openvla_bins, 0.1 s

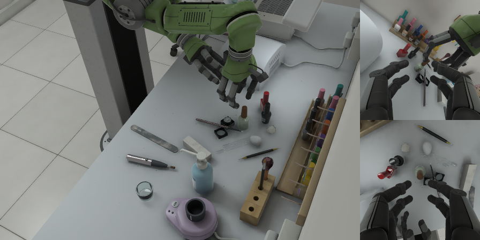R 164 -66 1074, 7 67 74, -74 53 -41, 33, tips 18 -25 147, 18 25 147, -18 24 147, -18 -24 147. L 130 -133 1133, 66 71 -25, -44 9 -89, 46, tips 18 31 147, 18 -31 146, -18 -31 146, -18 31 147. Camera 1619, -8 -67 -74

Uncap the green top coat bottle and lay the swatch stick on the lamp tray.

128 128 128 128 128 128 67 128 128 128 128 128 128 128 128 128 128 128 128 127 135 130 140 154 121 94 128 128 128 128 128 128 128 128 128 128 128 128
